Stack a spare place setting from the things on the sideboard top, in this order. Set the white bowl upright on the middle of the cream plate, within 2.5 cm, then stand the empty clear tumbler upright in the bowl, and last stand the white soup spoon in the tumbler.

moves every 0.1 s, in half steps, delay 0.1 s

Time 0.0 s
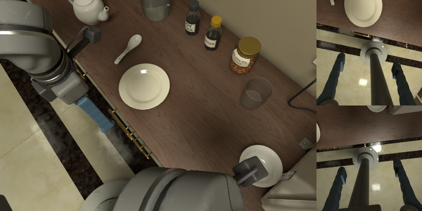C567 R501609246500600500567500426124e539559173 L450621300500600500568500426124e380565346

hold
L510504497498496501500
L527508493496490501500
L554518483490480500500
L583526474484470502500
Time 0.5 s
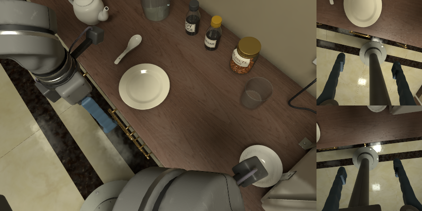C567 R501609246500600500567500426124e539559173 L453622299500600498571499429124e383566346

L608534468478460501500
L627540464477452502500
L637542460476448500500
L643544458474446502500
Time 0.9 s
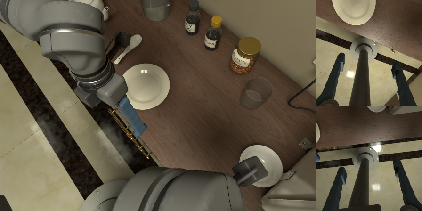C567 R501609246500600500567500426124e539559173 L471628294500599486585493448124e398572344

L644544457473446500500
L645546458473446500500
L645546458474446499500
L647544457474446499500
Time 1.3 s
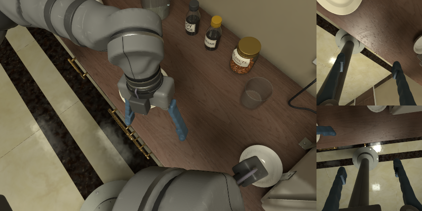C567 R501609246500600500567500426124e539559173 L493635288504596473596489475124e414582339

L647544457474446499500
L648544459473444500500
L647546460473444500500e580572437
L647548460473444500500
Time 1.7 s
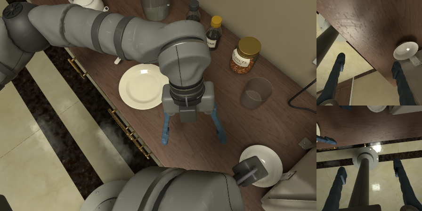C567 R501609246500600500567500426124e539559173 L513640283511592463599488501124e425589333

L645552461474444499500
L645556461474444499500
L639562463474444499500
L633566465474444499500
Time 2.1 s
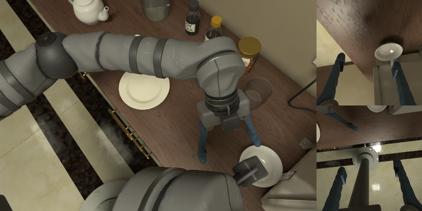C567 R501609246500600500567500426124e539559173 L535648277522587455595492531124e437599321

L616566470477450499500
L598564475480456500500
L574556483484464499500
L553546488489472498500
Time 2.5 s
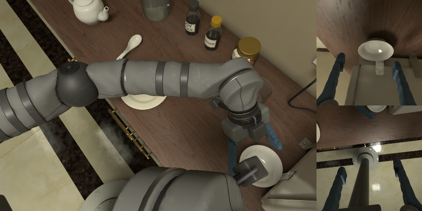C567 R501609246500600500567500426124e539559173 L553658273533581452584498555124e447606308

L534532492493482498500
hold
L509508499499494498500
hold
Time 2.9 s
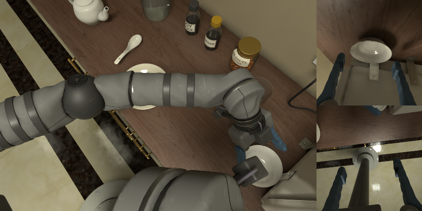C567 R501609246500600500567500426124e539559173 L558663271538579452578500563124e449610302

hold
hold
L500502500
L502512499
L502524496
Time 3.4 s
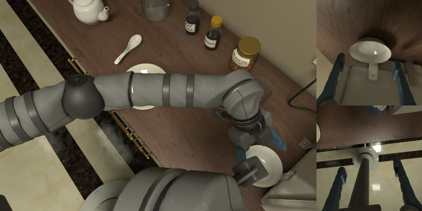C567 R501609246500600500567500426124e539559173 L558663271539579452577500564124e449611302

L502534493
L504540492
L504538492
L504532492
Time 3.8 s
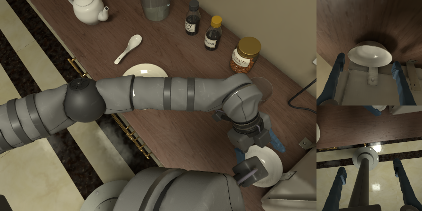C567 R501609246500600500567500426124e539559173 L559668270539579452577500563124e450613299

L504522495
hold
hold
hold
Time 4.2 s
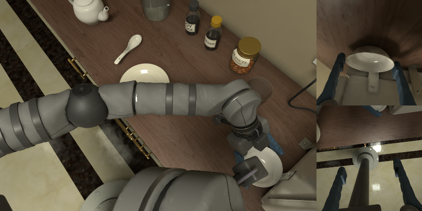C567 R501609246500600500567500426124e539559173 L559672270539579452577500564124e450614298

L500500500
hold
L500500500500500500485
hold
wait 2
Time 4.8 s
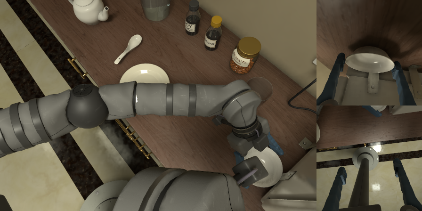C567 R501609246500600500567500426124e539559173 L559672270539579452577500564118e450614298

hold
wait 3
L493486508
L483470517
L467448536
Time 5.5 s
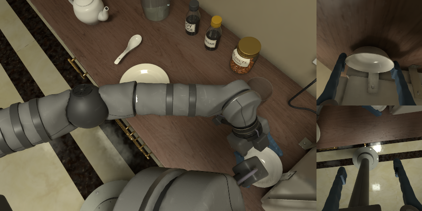C567 R501609246500600500567500426124e539559173 L559672270539579452577500564117e450614298

L447434553
L426434571e429496606
L407446583
L393464591
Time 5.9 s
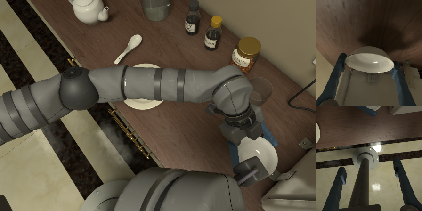C567 R501609246500600500567500426124e539559173 L553663276540579453577499564117e443612310

L385482594
L381492594
L381498594
L379500596
